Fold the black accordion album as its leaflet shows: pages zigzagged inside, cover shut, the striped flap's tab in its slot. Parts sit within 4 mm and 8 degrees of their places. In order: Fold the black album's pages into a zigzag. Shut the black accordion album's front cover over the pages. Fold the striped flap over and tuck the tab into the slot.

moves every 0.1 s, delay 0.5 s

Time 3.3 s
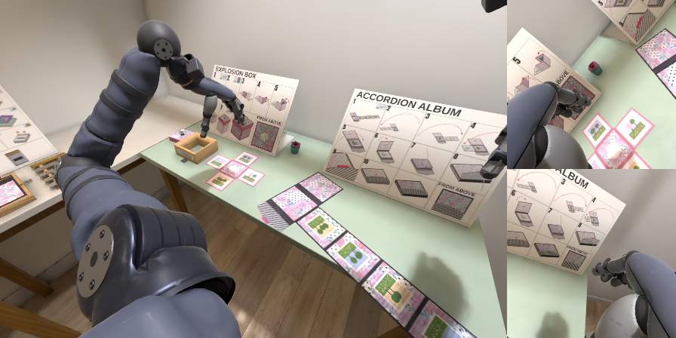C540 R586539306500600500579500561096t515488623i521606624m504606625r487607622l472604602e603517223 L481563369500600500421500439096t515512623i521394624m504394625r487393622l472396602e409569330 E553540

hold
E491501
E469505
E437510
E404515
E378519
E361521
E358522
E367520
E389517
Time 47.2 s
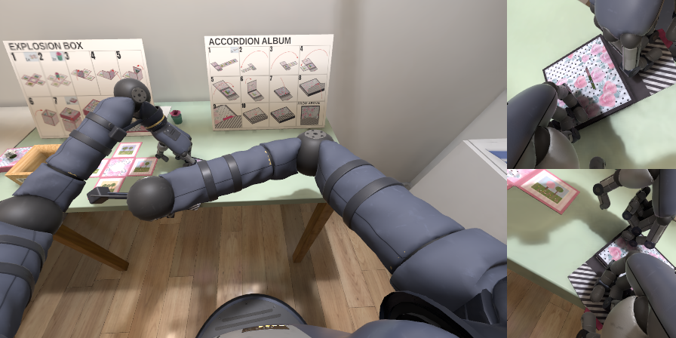C549 R447618317486599494495506600005t518532607i518560607m506544574r490540566l479539560e532572323 L441613351471596506406471517028t517482606i516423608m506456574r490460566l479461560e399581289 E490550

R502502506505501500500t499503498
R502503506506501500500 Li498491503
R502503506506501500500i500500499
R502503505507501500500t500503499
R501503504507501500500
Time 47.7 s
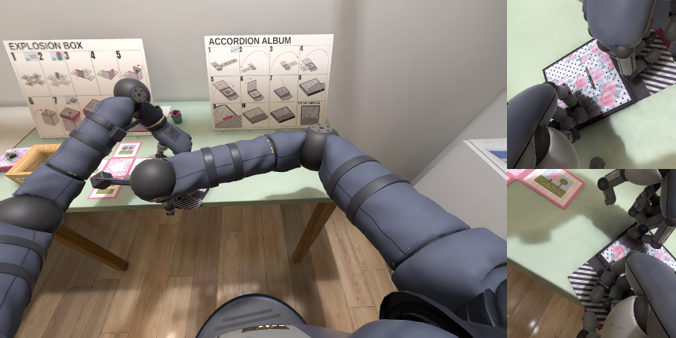C549 R448617318487598483493516598004t518532607i518560608m506543574r490540566l479539560e533569324 L441613351471596506406471517028t517482606i516423608m506456574r490460566l479461560e399581289 E490550

R500503502505501500500t500501500
R500503501503501500500
Rt500499501i500500501
R500500500
R499498499t501498501
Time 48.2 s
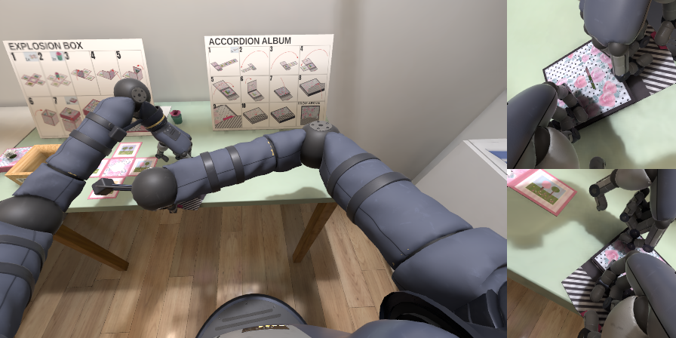C549 R448618320486599494495505600003t517535605i518561608m506544574r490540566l479539560e533567324 L441613351471596506406471517028t517482606i516423607m506456574r490460566l479461560e399581289 E490550

R498496498t501497501 Li499492504
R498494496
R502495494501498501500t500498501
R509498492501494503500i500500499
R515501492502492503500
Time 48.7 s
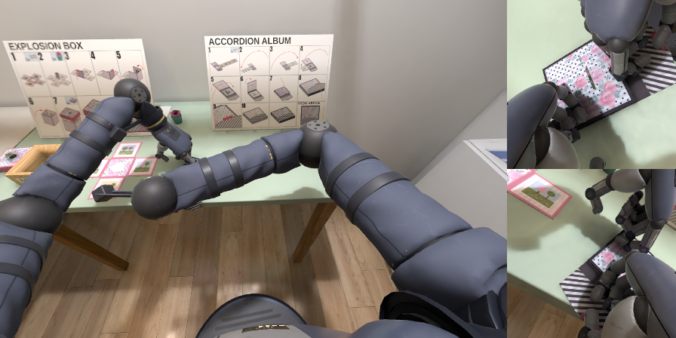C549 R449618320486599500496500600002t517535605i518561608m506543574r490540566l479539560e532567324 L441613351471596506406471517028t517482606i516423607m506456574r490460566l479461560e399581289 E490550

R517502493503491502500
R513501495503493501500t500501500
R506501498
hold
hold
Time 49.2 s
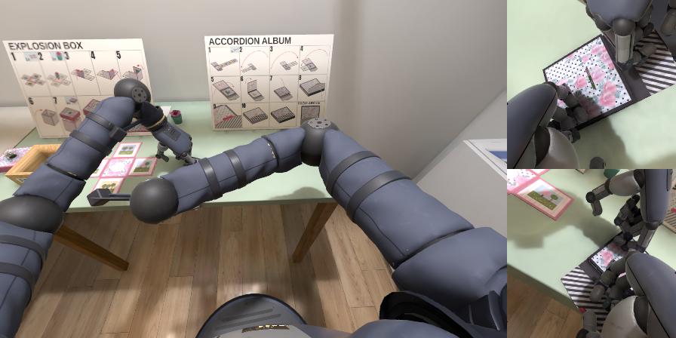C549 R450615317484599500492499600005t518533606i518561608m506543574r490540566l479539560e534566325 L441613351472596506406471517028t517482606i516424608m506456574r490460566l479461560e400581289 E490550

hold
R501503501507502501500
R503506501515504502500e487497498
R502507501518504503500e483500496
R501505502517503503500e486508495
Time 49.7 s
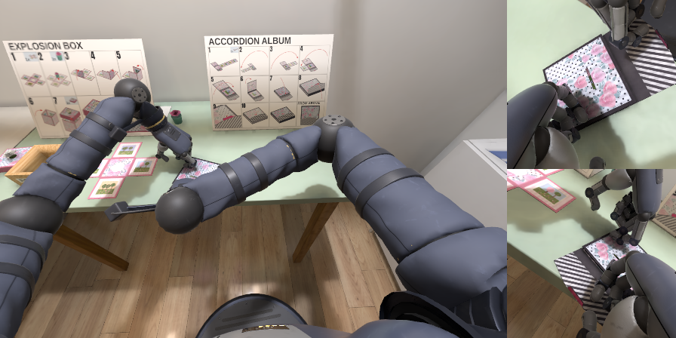C550 R455616315482598503483494598004t518533606i518561607m506544574r490540566l479539560e540565326 L441613351472596506406471517027t517482606i516424608m506456574r490460566l479461560e399581289 E490550

R501503502511502502500e493511496
R501502503505501501500 Li499491503
R501501505500500500500
R501501505496500499500
R500500505491499498500e506486504
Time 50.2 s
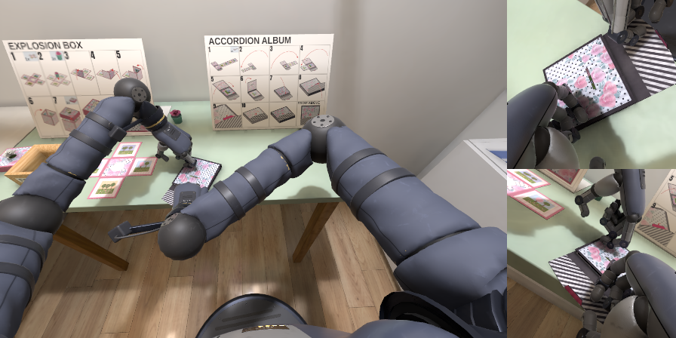C549 R456617316479595524488474596004t518533606i518561607m506544574r490540566l479539560e535565325 L441613351472596506406471517027t517482606i516424608m506456574r490460566l479461560e399581289 E490550

R500499505486498497500t499500500e510480506
R500498504485497497500e514484506
R501498504486497498500t499502499e515494504
R501497503487498498500
R502497502487498498500 Li499492503
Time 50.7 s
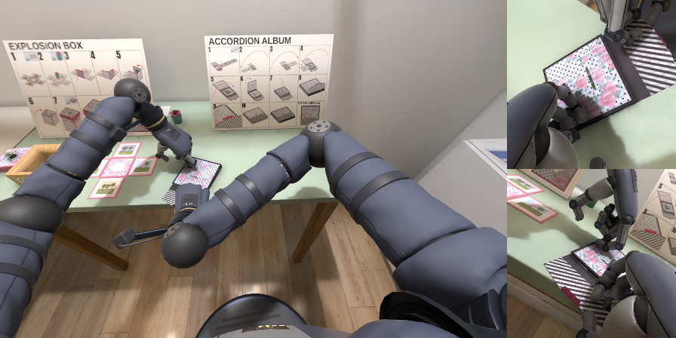C549 R456618317479594527489470595005t518533607i518561607m506544574r490540566l479539560e535567325 L441613351472596506406471517028t517482606i516424608m506456574r490460566l479461560e399581289 E490550

R502495504485498498500t499502499
R502493505483497497500t499502499
R501493507483498497500
R501493507485500498500
R502493507491506500500
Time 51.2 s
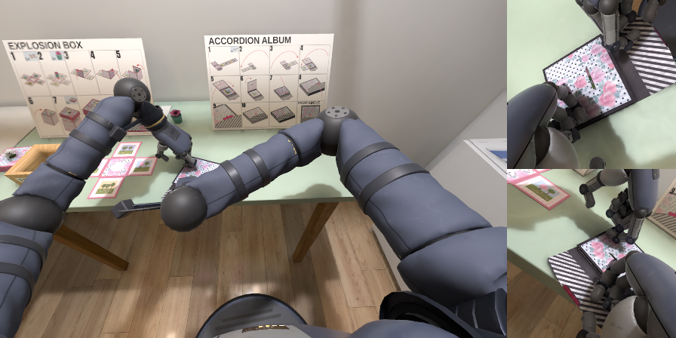C549 R457616317483598502484495599005t518532607i518561607m506544574r490540566l479539560e540561327 L441613351472596506406471517028t517482606i516423608m506456574r490460566l479461560e399581289 E490550

R503493508498512500500
R503495507502513500500 Li499493503
R503497506504511500500t499504498
R503498506505510499500
R503498507505510499500
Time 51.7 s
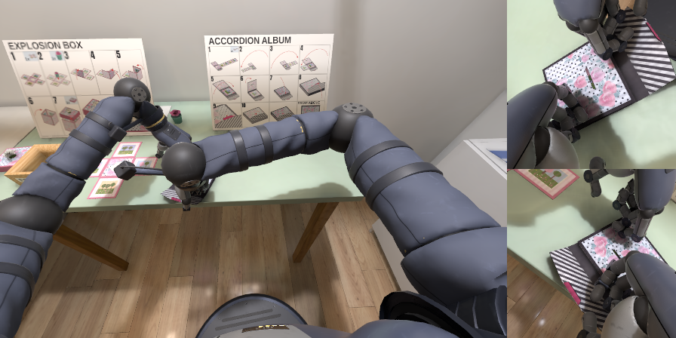C549 R458612318487596474483523596005t517532607i518561607m506544574r490540566l479539560e546560328 L441613351472596506406471517028t517482606i516423608m506456574r490460566l479461560e399581289 E490550

R503499507504509499500
R503500507504509499500
R503500507505509499500t500504499
R502500507505510499500t500503499
R503500507505512499500e491492499
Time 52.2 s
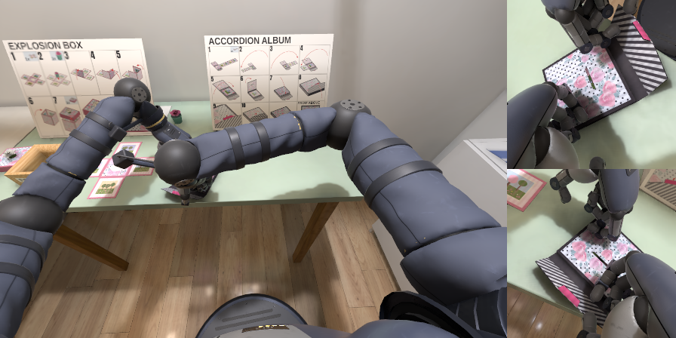C549 R459609320482597483503518598005t517532606i518561607m506544574r490540566l479539560e544558328 L441613351472596506406471517028t517482606i516423608m506456574r490460566l479461560e399581289 E490550

R503501509504512499500t500500501e491486499
R503501509502508499500e494490499
R502502508t500499501
R501502505t501499501 Li499494503
R501501503t501498501
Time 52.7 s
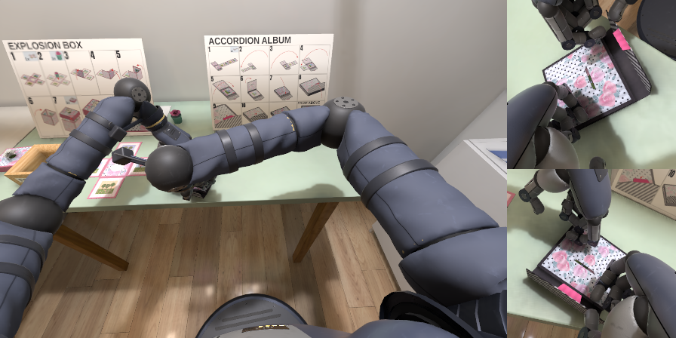C549 R460608324481598494521510597002t517536605i518561607m506544574r490540566l479539560e541557327 L441613351472596506406471517028t517482606i516423607m506456574r490460566l479461560e399581289 E490550

hold
hold
R499501501
hold
R499501500i500495500
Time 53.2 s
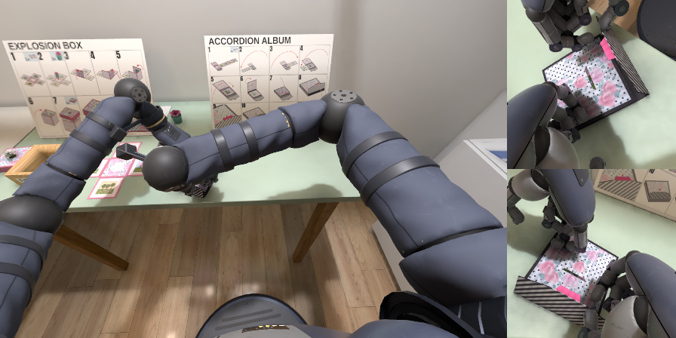C550 R462609327482598499530507595003t517535606i518561607m506544574r490540566l479539560e539553327 L441613351472596506406471517028t517482606i516424607m506456574r490460566l479461560e399581289 E490550

R497500498501501499500
R497501498502501499500
R498504499503500499500i501495500
R499506500i501495500
R499507500502500499500
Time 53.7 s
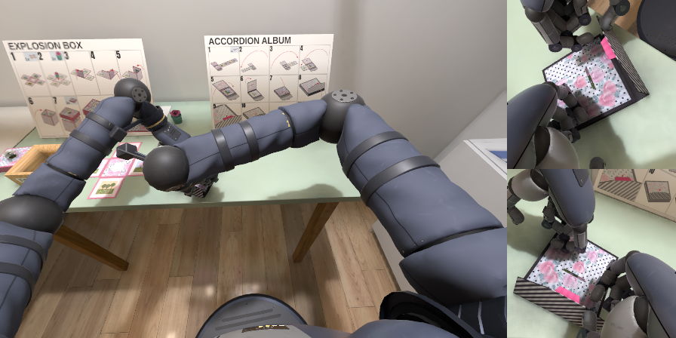C550 R462609327482598499530507595004t518533607i518561607m506544574r490540566l479539560e539553327 L441613351472596506406471517028t517482606i516424607m506456574r490460566l479461560e399581289 E490550

R499506501502501499500t500502499i500500499
R499504501502501499500t500505498i500498498m500500499r500500498l500500498
Rt501508496i501495496m500500497r500500497
R500502501t500509496i501494496r500500497l501500497
R500501501500500500500m500500497r500500497
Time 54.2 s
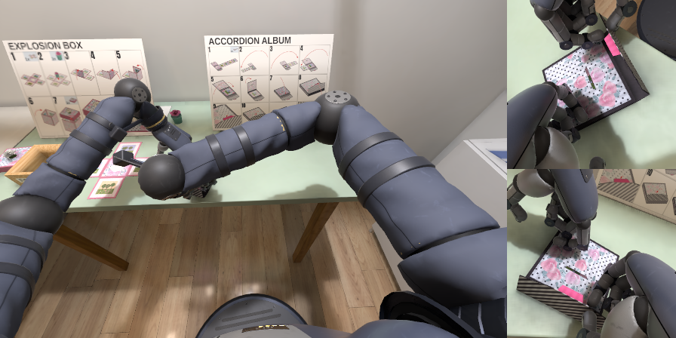C550 R461610326483598503531503595000t518533607i519553608m506543574r490540566l479539560e537553327 L441613351472596506406471517027t517482606i516424607m506456574r490460566l479461560e399581289 E490550

Rt501508497i501494498m500500497r500500497l501501497
Rm500500497r500500497
Rm500500497r500500497l500500498
Rt501509496i501494497m500500497r500500497l500500498
Ri500494496m500500497l500500498
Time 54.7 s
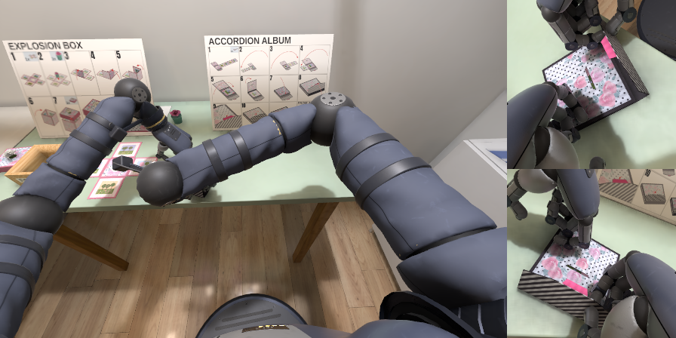C549 R461611326484599505532500595000t518537605i520551605m506543571r490540564l479539557e535554326 L441613351472596506406471517027t517482606i516424607m506456574r490460566l479461560e399581289 E490550

R500499503m500500497r500501498l500501498
R500497504498500501500r500501498l500501498
R501496506496499502500 Li499494504
R501496507495498502500i498493495m500501498r499501499
R501496508493498502500
